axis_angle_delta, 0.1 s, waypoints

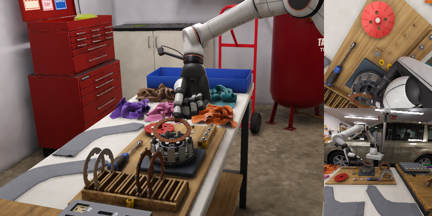R 648 84 142, -33 88 -33, 5 -33 -94, 0, tips 21 58 176, 23 76 178, 9 64 89, -15 61 79, -31 59 72. Base. Camera 10 933 506, 61 -74 -30, -78 -63 -4

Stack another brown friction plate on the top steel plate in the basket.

position: 0.1 -0.1 0.0; rotation: 0.05 1.00 0.07 0.1; gripper: 0.0; thumb: 0.4 1.8 -0.6; index: 0.3 -1.6 -0.6; middle: 0.0 -0.1 0.0; ring: 0.0 0.0 0.0; little: 0.1 -0.1 0.1
base: 0.0 0.1 0.0
